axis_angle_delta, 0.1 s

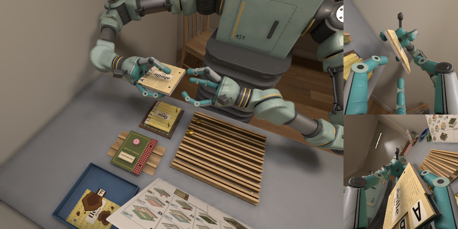R 430 -187 226, -7 100 -2, 0 -2 -100, 65, tips 0 -41 147, 35 20 147, -35 20 147. L 387 -122 216, 7 -100 -3, 0 -3 100, 65, tips 0 41 147, 35 -20 147, -35 -20 147. Base. Camera 770 4 588, -53 -26 -81, -47 88 2

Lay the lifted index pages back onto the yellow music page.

right position: 0.1 0.1 -1.1; rotation: -0.88 0.05 0.47 1.1; gripper: 6.4; thumb: 0.0 0.0 0.0; index: 0.0 0.0 0.0; middle: 0.0 -0.1 0.0
left position: 0.2 0.6 -0.5; rotation: 1.00 0.01 0.00 6.0; gripper: 6.1; thumb: 0.0 -0.3 0.0; index: -0.3 0.2 0.0; middle: 0.3 0.2 0.0
base: 0.0 0.0 0.0
